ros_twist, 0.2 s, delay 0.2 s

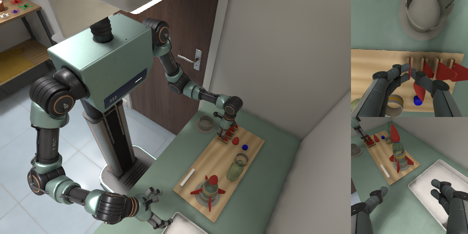R 480 -212 218, 39 55 -74, 82 -58 0, 90, tips 0 -54 145, 12 53 147, -12 53 147. L 468 326 70, 0 0 -100, 2 100 0, 0, tips 0 8 145, 12 -6 146, -12 -7 146. Base. Camera 633 -385 1060, -35 51 -79, 80 61 3

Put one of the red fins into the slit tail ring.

right_twist: {linear: {x: 0.000, y: 0.000, z: 0.000}, angular: {x: 0.00, y: 0.00, z: 0.00}}
right_gripper: {position: 0.090}
right_thumb: {thumb_x: 0.000, thumb_y: 0.000, thumb_z: 0.000}
right_index: {index_x: 0.000, index_y: 0.000, index_z: 0.000}
right_middle: {middle_x: 0.000, middle_y: 0.000, middle_z: 0.000}
left_twist: {linear: {x: -0.006, y: -0.001, z: 0.104}, angular: {x: 0.00, y: -0.03, z: 0.09}}
left_gripper: {position: 0.000}
left_thumb: {thumb_x: 0.000, thumb_y: 0.000, thumb_z: 0.000}
left_index: {index_x: 0.000, index_y: 0.000, index_z: 0.000}
left_middle: {middle_x: 0.000, middle_y: 0.000, middle_z: 0.000}
cmd_vel: {linear: {x: 0.000, y: 0.000}, angular: {z: 0.00}}
